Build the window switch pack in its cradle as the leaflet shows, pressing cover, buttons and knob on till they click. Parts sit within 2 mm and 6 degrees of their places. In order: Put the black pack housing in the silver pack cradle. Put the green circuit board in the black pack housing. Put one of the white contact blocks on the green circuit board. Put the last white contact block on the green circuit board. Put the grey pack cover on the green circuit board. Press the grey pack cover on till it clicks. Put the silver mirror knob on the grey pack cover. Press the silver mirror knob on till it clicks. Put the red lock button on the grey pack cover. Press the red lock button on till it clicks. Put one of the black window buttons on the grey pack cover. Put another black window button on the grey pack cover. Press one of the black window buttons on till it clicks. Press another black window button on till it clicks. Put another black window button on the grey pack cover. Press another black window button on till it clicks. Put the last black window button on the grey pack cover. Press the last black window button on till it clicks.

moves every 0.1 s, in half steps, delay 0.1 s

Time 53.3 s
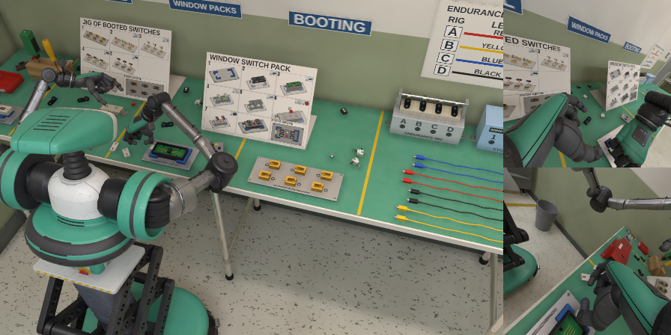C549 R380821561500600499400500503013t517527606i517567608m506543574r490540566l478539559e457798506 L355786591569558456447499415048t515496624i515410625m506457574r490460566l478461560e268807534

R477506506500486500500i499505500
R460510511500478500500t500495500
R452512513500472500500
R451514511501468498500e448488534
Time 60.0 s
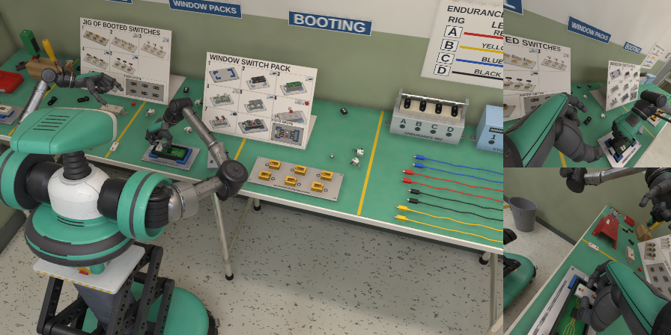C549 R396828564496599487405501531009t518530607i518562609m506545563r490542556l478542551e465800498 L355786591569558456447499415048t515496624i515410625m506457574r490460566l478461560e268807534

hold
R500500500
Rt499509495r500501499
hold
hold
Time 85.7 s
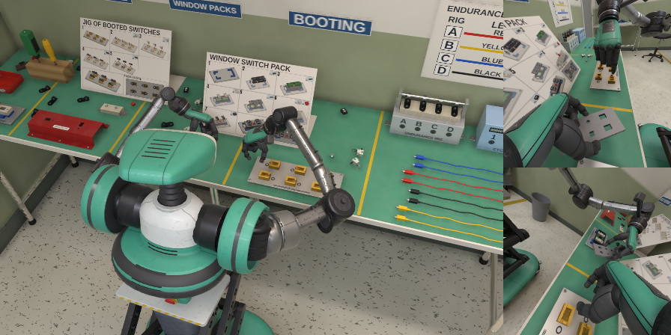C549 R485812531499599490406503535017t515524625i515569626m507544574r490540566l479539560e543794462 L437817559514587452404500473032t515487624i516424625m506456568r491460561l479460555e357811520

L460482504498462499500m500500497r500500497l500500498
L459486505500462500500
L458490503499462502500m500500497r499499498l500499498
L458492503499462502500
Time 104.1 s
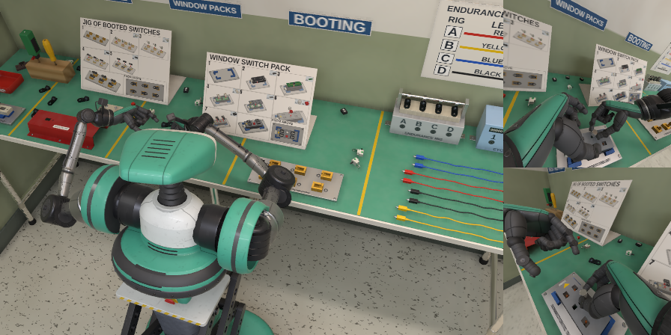C549 R408821565443581490482500598004t515534624i515561625m506545564r490543557l478541552e502800490 L391801564577557472466500406041t515492624i515415626m506457574r490460566l479461560e325816483

R500504500m500500502
hold
hold
hold
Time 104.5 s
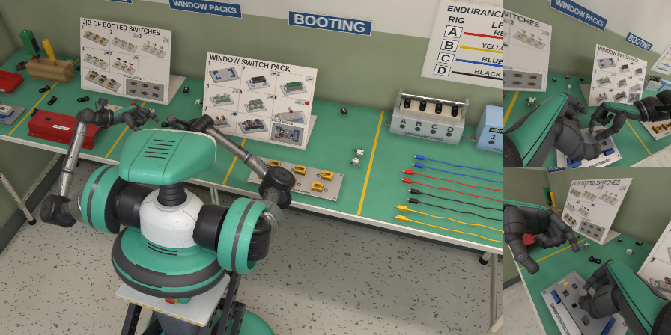C549 R408821565443581490483500598004t515534624i515561625m506544566r490542559l478541553e502800490 L391801564578557472466500406041t515492624i515415626m506457574r490460566l479461560e325816483

hold
R501500498
R499500497
R499504497
R498506499e502496501
R499508502
R501506503
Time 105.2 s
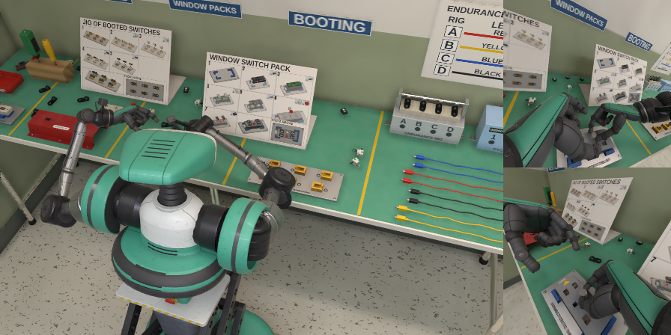C549 R407822564443581490483500598004t515534624i515561625m506544566r490542559l478541553e502800490 L391801564578557472466500406041t515492624i515415626m506457574r490460566l479461560e325816483

R500506500
R500506500
hold
Rt500504499i501495499l501499501
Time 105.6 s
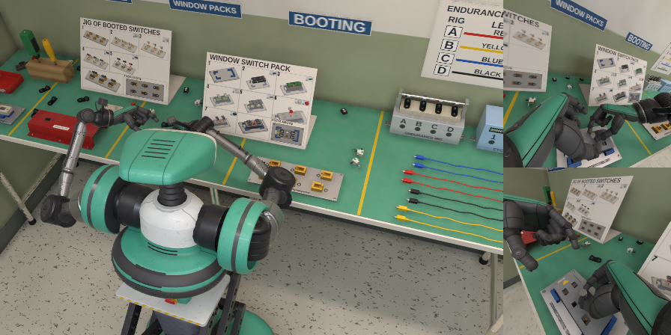C549 R407823565442581490483500598004t516534624i515561625m506544566r490542559l478541553e502800489 L391801564577557472466500406041t515492624i515415626m506457574r490460566l479461560e325816483

Rt499505498i501493498l501500500
Rt499507498i501492498m500500499r500500499l500500499
Rt499508498i501491498m500500498r500500498l500501498
Rt499509498i501491497m500501497
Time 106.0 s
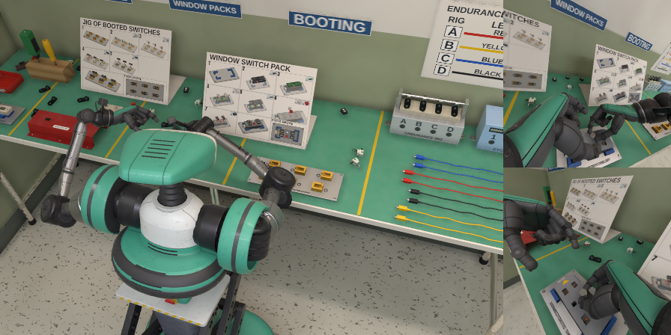C549 R407823565442581490483500598003t516534623i516561625m506544566r490542558l478541553e502800489 L391801564577557472466500406041t515492624i515415626m506457574r490460566l479461560e325816483

Rt499507498i501493498m500500499
Rt500502499i501498499m500500501r500500501l500500501
R498502499t500499500i500501500
R498500499t500498500i500502500
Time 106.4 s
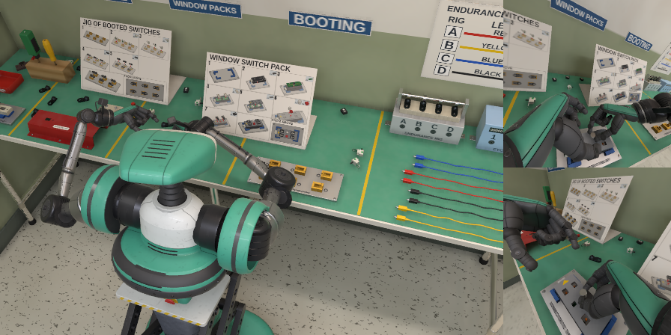C549 R407823565442581490483500598004t516534624i516561625m506545564r490542557l478542552e502800489 L391801564577557472466500406041t515492624i515415626m506457574r490460566l479461560e325816483

R498496499t500497500
R500490500t500497500i500502500
R500484500t500497500i500502500
R501478498496500498500t500497500i500502500m500500502r500500502l500499502
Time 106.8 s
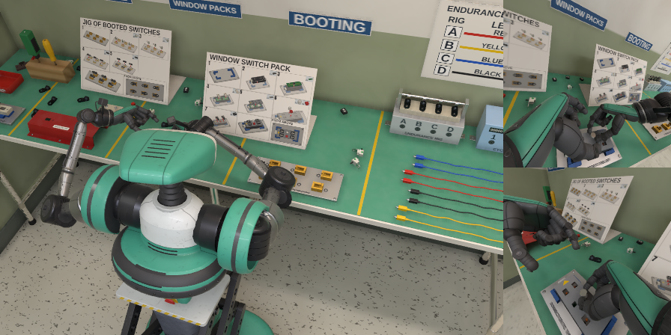C549 R407822565443581490483500598008t516531624i516563625m506545565r490542558l478542553e502799490 L391801564578557472466500406041t515492624i515415626m506457574r490460566l479461560e325816483

R499476497490500497500t499497500i499502500r500498503l501498503
R501480489484500496500i499502500m500498505r500499503l500500503
R502490483481500497500t499498501l501499504
R500498482481500497500m500500503r500500502l500499504
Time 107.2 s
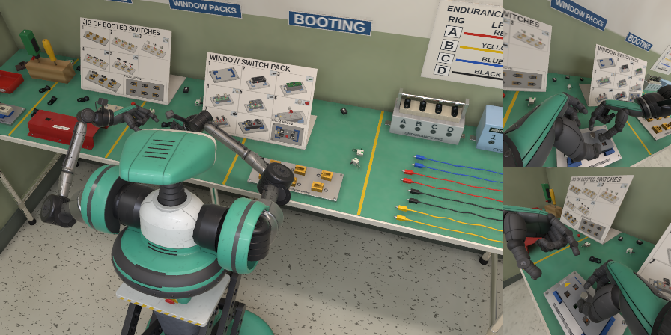C549 R408818563444581484483508598011t515528624i515566625m506543569r490541561l478540556e500796491 L391801564578557472466500406041t515492624i515415626m506457574r490460566l479461560e325816483

R500504487486500497500m500500502
R499512493492500498500m500500502r500500502
R501520498m500500502r500500502
R501520498m500500502
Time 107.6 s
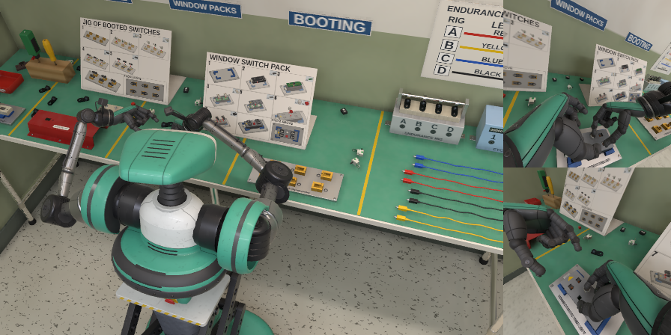C549 R407819561445580477483516597012t515527625i515566625m507543571r490541563l478539559e499796492 L391801564578557472466500406041t515492624i515415626m506457574r490460566l479461560e325816483

R501524498498500499500m500500502r500500502
Ri499502501m500501502
R499518497i498503502r500499501
R500506496i498504502
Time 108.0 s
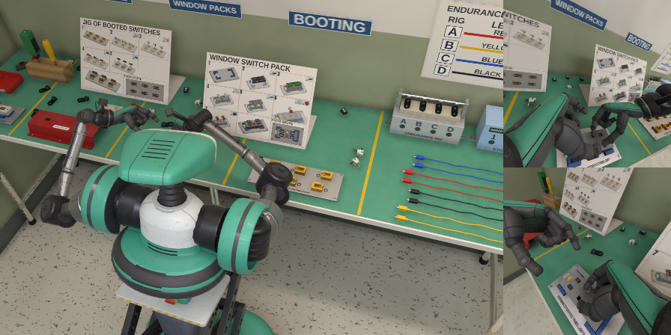C549 R408820561444580478483515597012t515527625i516564624m507543574r490541566l478539559e500797491 L391801564577557472466500406041t515492624i515415626m506457574r490460566l479461560e325816483

R500492496i498505502
R499482497i498505501
R501468498
R505450498i500499499e505472507
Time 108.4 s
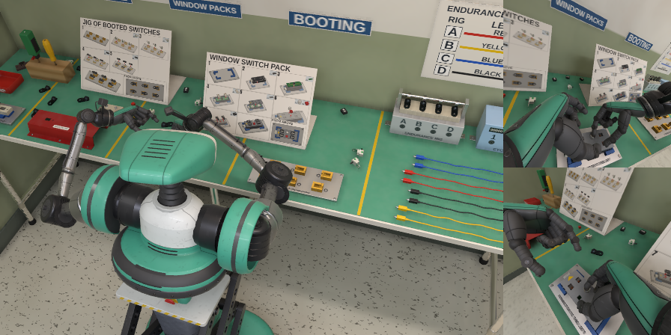C549 R407817560445580476483517597014t515527625i514569626m507544574r490540566l478539559e499795492 L391802564578557472466500406041t515492624i515415626m506457574r490460566l479461560e325816483

R513436498e510466507
R534428495502504501500e529470502
R557426491504506505500
R581436488507508508500
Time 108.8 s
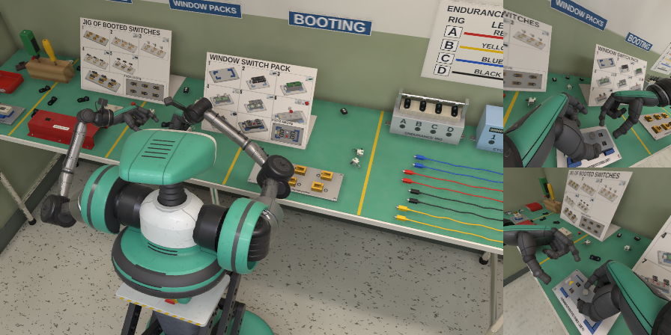C549 R412804560444580478485516598013t515527625i515567625m507544574r490540566l478539559e505789492 L391801564578557472466500406041t515492624i515415626m506457574r490460566l479461560e325816483

R594450484507510508500
R604468483507510508500
R607480482510510507500
R609492483510510507500e582518439
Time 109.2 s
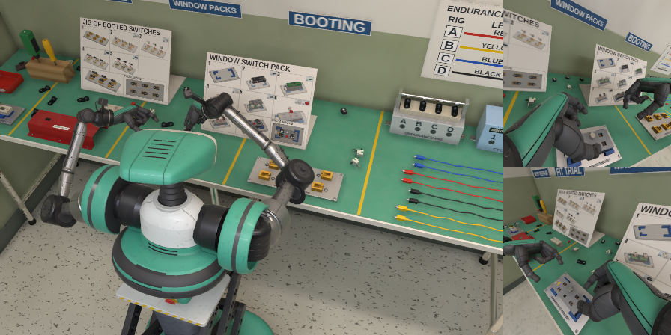C549 R432795557438578488491509599013t515527625i515567625m507544574r490540566l478539559e522792484 L391801564578557472466500406041t515492624i515415626m506457574r490460566l479461560e325816483

R609498483508510506500
R601502484505508507500
R591502487506506506500
R574504489504506505500
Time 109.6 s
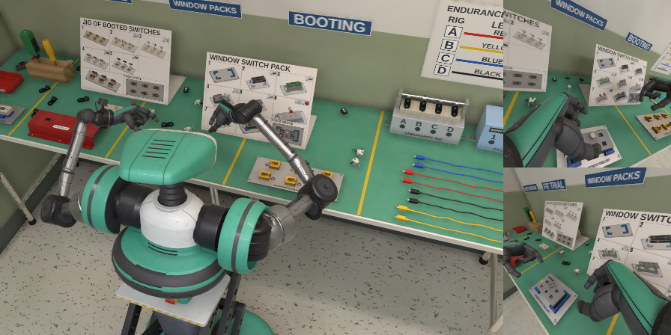C549 R453794554434575497498502600013t515527625i515567625m507544574r490540566l478539559e536796471 L391801564578557472466500406041t515492624i515415626m506457574r490460566l479461560e325816483

R557504491504504502500
R532504494
R513502498500500500500
hold
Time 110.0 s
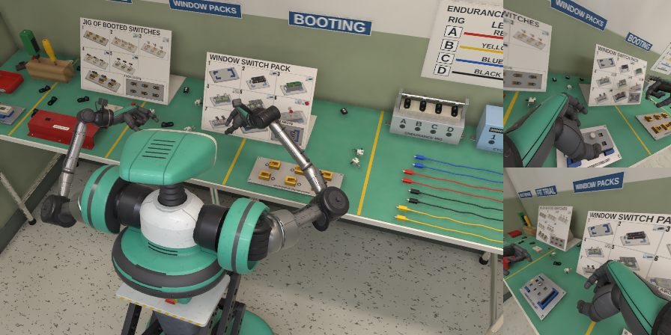C549 R464795553433575501501500600013t515527625i515567625m507544574r490540566l478539559e540797465 L391801564578557472466500406041t515492624i515415626m506457574r490460566l479461560e325816483

hold
R500498500
B500504500
B501510500
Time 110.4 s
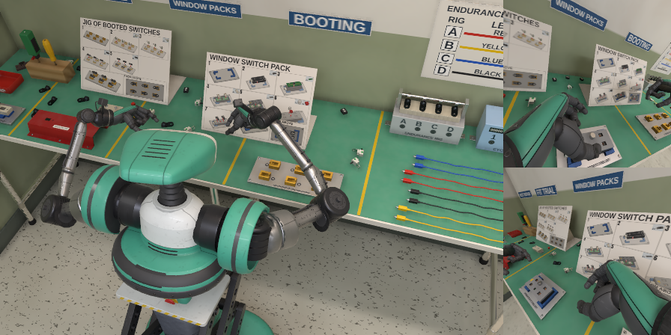C549 R464795553433574500500500600013t515527625i515567625m507544574r490540566l478539559e539797465 L391801564577557472466500406041t515492624i515415626m506457574r490460566l479461560e324816483

B502518500
B503526500
B504534499
B505540499
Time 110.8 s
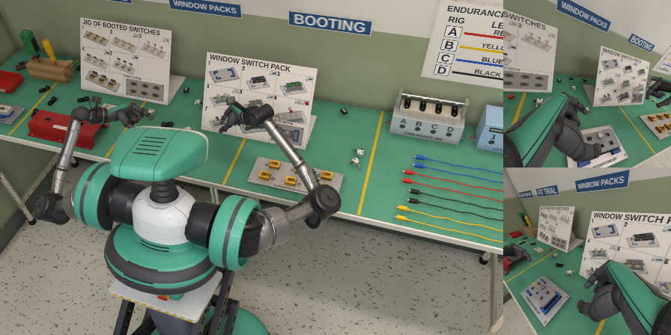C549 R454795557433574500501500600013t515527625i515567625m507544574r490540566l478539559e530797470 L382801569577557472466500406041t515492624i515415626m506457574r490460566l479461560e315816488

B505546499
R497500501 B505552499
B506558499
B507562499
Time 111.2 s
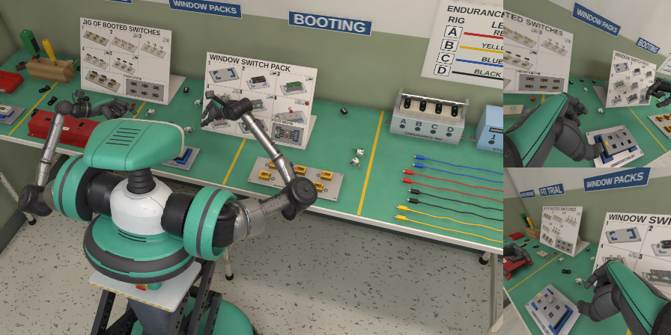C549 R436795566433574501501500600013t515527625i515567625m507544574r490540566l478539559e511797479 L363801578577557472466500406041t515492624i515415626m506457574r490460566l479461560e296816498

B507565499
B507567499
B508569499
B508570499
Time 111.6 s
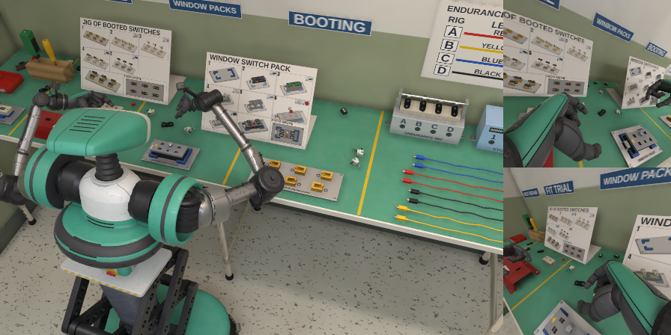C549 R411795579433575501501500600013t515527625i515567625m507544574r490540566l478539559e486797491 L339801591577557472465500406041t515492624i515415626m506457574r490460566l479461560e272816510

B508571499
B507570499
B507567499
B507564499
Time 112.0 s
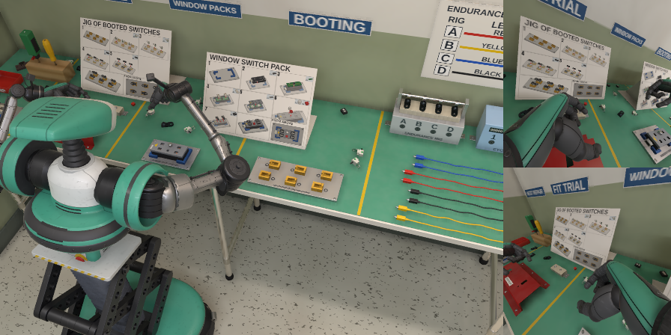C549 R385795592433575501501500600013t515527625i515567625m507544574r490540566l478539559e460797504 L313802604577557471465500406041t515492624i515415626m506457574r490460566l479461560e246816523

B507560499
B506556499
B506551499
B505546499
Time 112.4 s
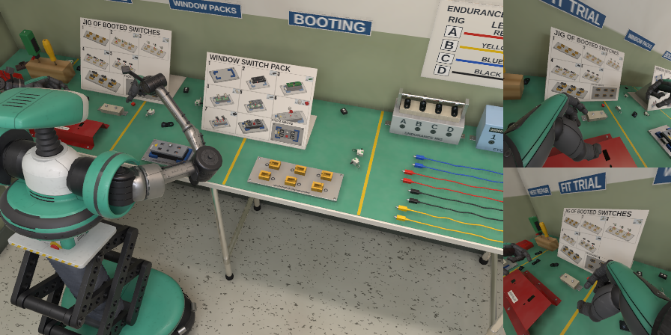C549 R364795602433575501502500600013t515527625i515567625m507544574r490540566l478539559e439797514 L292802615577557471465500406041t515492624i515415626m506457574r490460566l479461560e225816535

B504539500
B503531500
B503524500
B502517500
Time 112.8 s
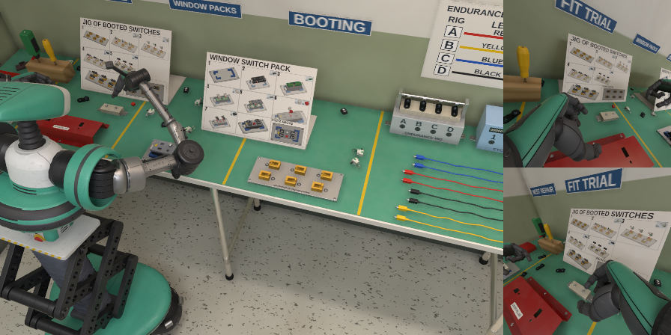C549 R352795609434575501502500600013t515527625i515567625m507544574r490540566l478539559e427797520 L280802621577557471465500406041t515492624i515415626m506457574r490460566l479461560e212816541

B501509500
hold
hold
hold
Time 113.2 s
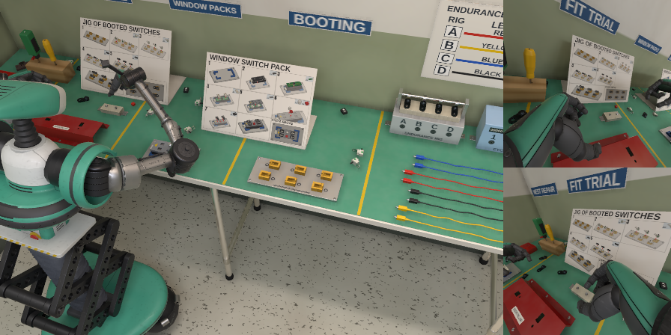C549 R350795609433575501502500600013t515527625i515567625m507544574r490540566l478539559e425797521 L278801622577557471465500406041t515492624i515415626m506457574r490460566l479461560e210816542

hold
hold
hold
hold
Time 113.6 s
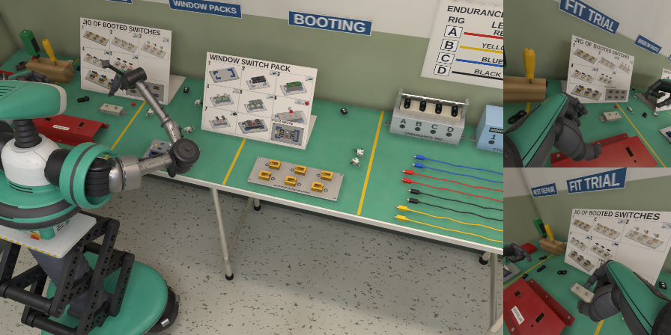C549 R350795610433575501502500600013t515527625i515567625m507544574r490540566l478539559e425797521 L278801622577557471465500406041t515492624i515415626m506457574r490460566l479461560e210816542

R503506511501490494500t500498500i500501500
R504512522500482487500
R505516530500474482500
R504516531501470480500
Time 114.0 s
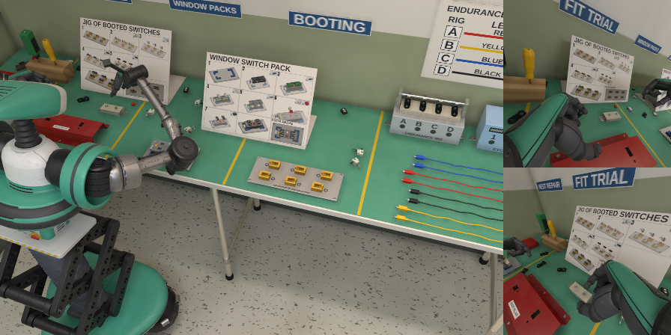C549 R351797613440579494491500600016t515525625i515568625m507544574r490540566l478539559e422795526 L278801622577557471465500406041t515492624i515415626m506457574r490460566l479461560e210816542

R503516529504470480500
R504516527507470479500
R504516527507470479500
R504516527507470479500
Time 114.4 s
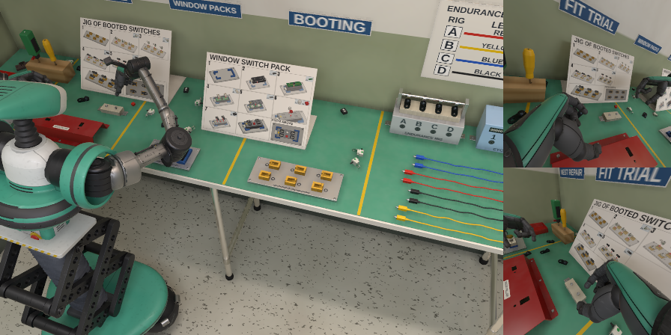C549 R352801619454588485469500595016t515525625i515568625m507544574r490540566l478539559e416792533 L278801622577557471465500406041t515492624i515415626m506457574r490460566l479461560e210816542

R503516524509470480500
R502516522510470481500
R502516522510470481500
R502516522510470481500
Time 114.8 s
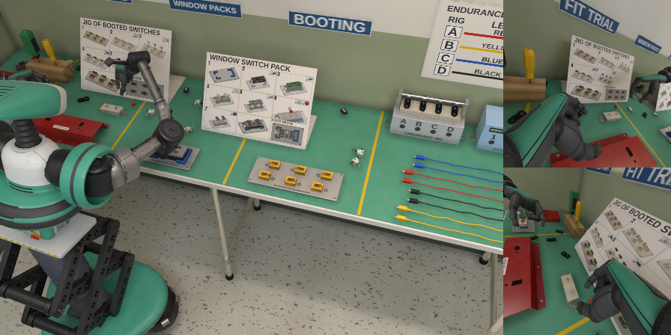C549 R354805623471594482449500586016t515525625i515568625m507544574r490540566l478539559e410789539 L278801622577557471465500406041t515492624i515415626m506457574r490460566l479461560e210816542

R502516522512470481500
R503518520513470484500
R503520520515470485500
R503522520516468486500
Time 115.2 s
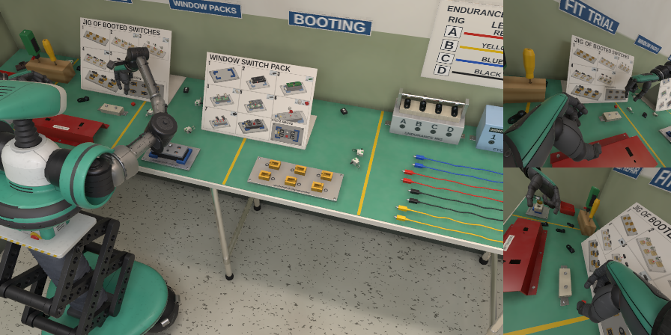C549 R355809628486598486431500573016t515525625i515568625m507544574r490540566l478539559e404786543 L278801622577557471465500406041t515492624i515415626m506457574r490460566l479461560e210816542

R503524520516468486500
R504524518516470486500
R505526516515474488500
R503528515515478490500
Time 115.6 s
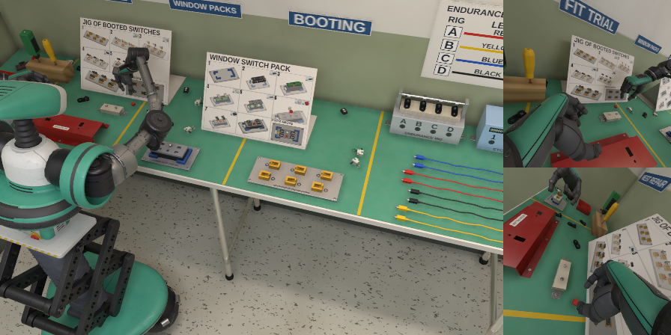C549 R356815632497600496417500556016t515525625i515568625m507544574r490540566l478539559e400786546 L278801622577557471465500406041t515492624i515415626m506457574r490460566l479461560e210816542

R502536513510486494500
R502538510
R502530505500498500500
R501516503
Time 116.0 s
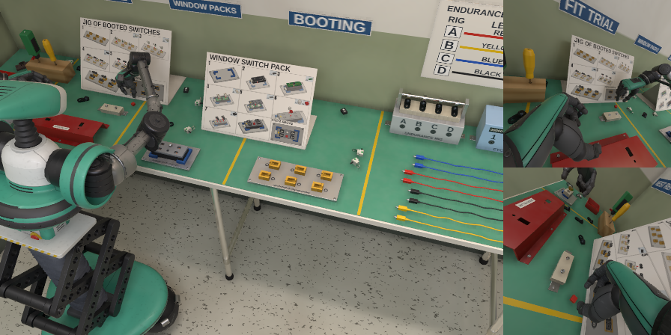C549 R356822635500600500414500550016t515525625i515568625m507544574r490540566l478539559e398788546 L278801622577557471465500406041t515492624i515415626m506457574r490460566l479461560e210816542

R500508500
hold
hold
hold
R502502496500512500500e516502491
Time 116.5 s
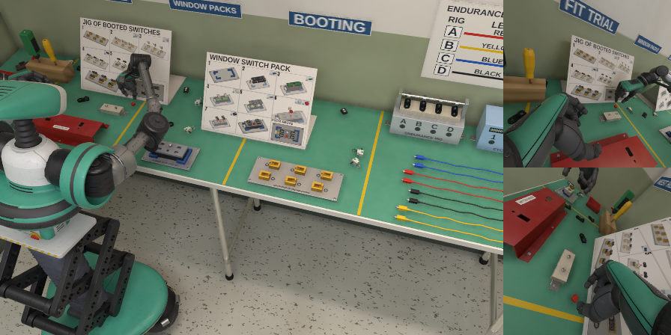C549 R356823635500600500414500550016t515525625i515568625m507544574r490540566l478539559e398789546 L278801622577557471465500406041t515492624i515415626m506457574r490460566l479461560e210816542

R503504495500522500500
R504508493500526500500
R503510495502526501500
R504512497502522501500
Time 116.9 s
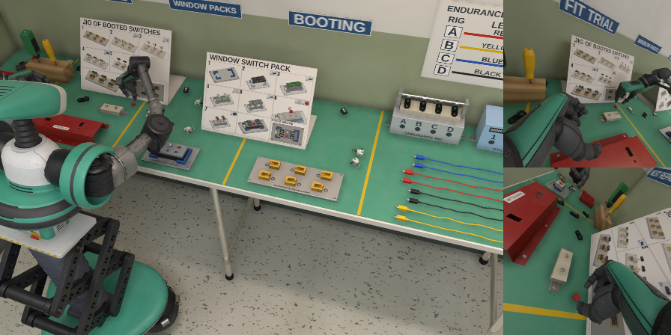C549 R357824634500600500422500562016t515525625i515568625m507544574r490540566l478539559e403791543 L278801622577557471465500406041t515492624i515415626m506457574r490460566l479461560e210816542

R502514496500516500500
R502516496
R501512498500504500500
R500506500
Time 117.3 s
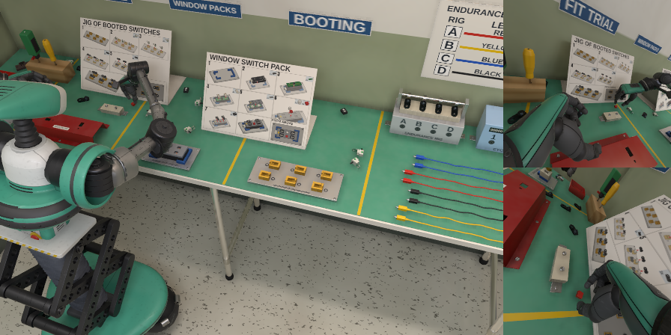C549 R358827633500600500428500570016t515525625i515568625m507544574r490540566l478539559e405793541 L278801622577557471465500406041t515492624i515415626m506457574r490460566l479461560e210816542

R500504500
hold
hold
hold
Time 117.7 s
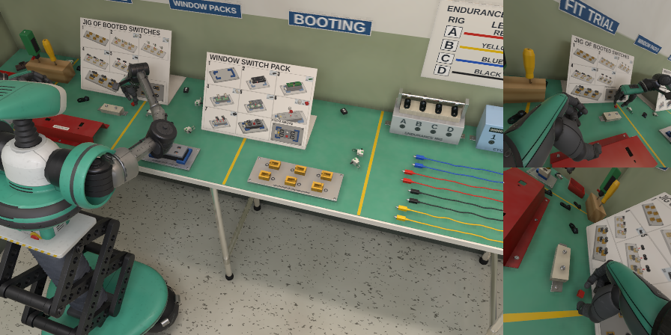C549 R358828633500600500429500570016t515525625i515568625m507544574r490540566l478539559e405793541 L278801622577557471465500406041t515492624i515415626m506457574r490460566l479461560e210816542

R497508501500494500500
R496516503500490500500
R496520503
R499520502500496500500
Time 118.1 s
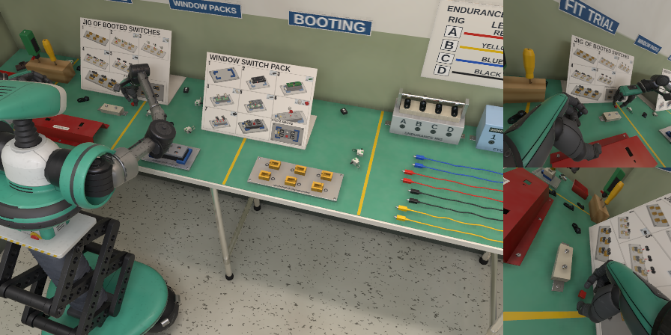C549 R357831634500600500426500567016t515525625i515568625m507544574r490540566l478539559e403794542 L278801622577557471465500406041t515492624i515415626m506457574r490460566l479461560e210816542

R501516503
R502510501
R500508500
R498508499
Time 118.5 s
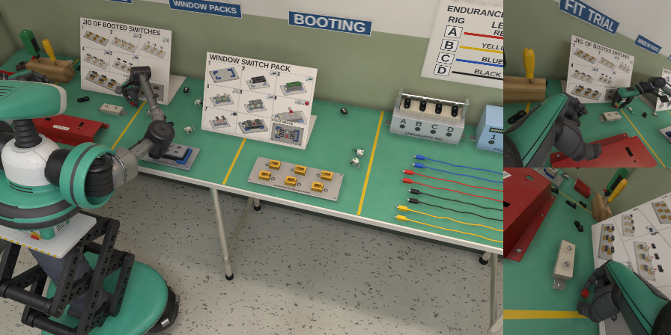C549 R357834634500600500425500566016t515525625i515567625m507544574r490540566l478539559e402795542 L278801622577557471465500406041t515492624i515415626m506457574r490460566l479461560e210816542

Ri500501500
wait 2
R500498500t500506500i500496501
R499494502500500500500
R499492502t500506500i500495500
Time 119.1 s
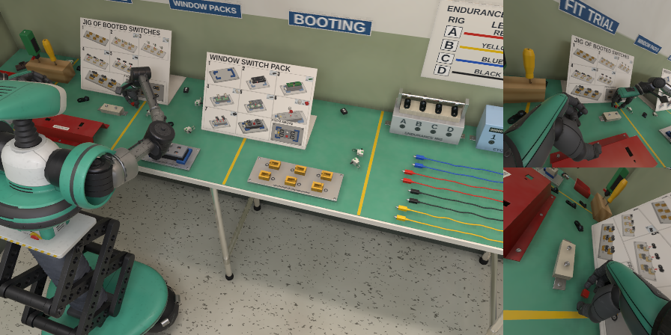C549 R357834634500600500425500566013t515527625i515566626m507544574r490540566l478539559e402795542 L278801622577557471465500406041t515492624i515415626m506457574r490460566l479461560e210816542

Rt500505500i501492500
Rt500505500i501493500
R500496500t500505500i501493500
R502478496t501502499i501496498
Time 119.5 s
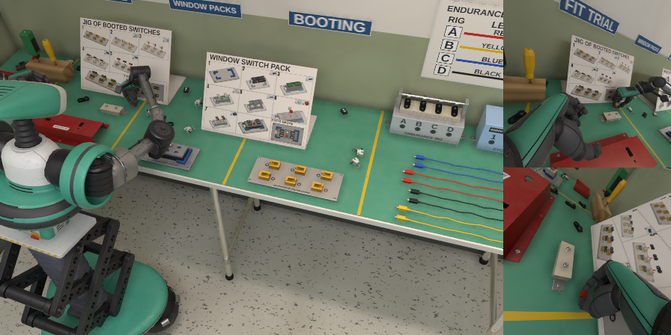C549 R357833634500600500425500566004t515533625i516559627m507544574r490540566l478539559e402795542 L278801622577557471465500406041t515492624i515415626m506457574r490460566l479461560e210816542

R506456489t501506498i501492497m500500499r500500499l501500499
R517438473500496500500t502511496i502488495m500500497r500500497l501500497e533478488
R529434454500494500500t501513496i502488496e549480476
R542440434498490499500m500500497r500500497l501500497e561488462
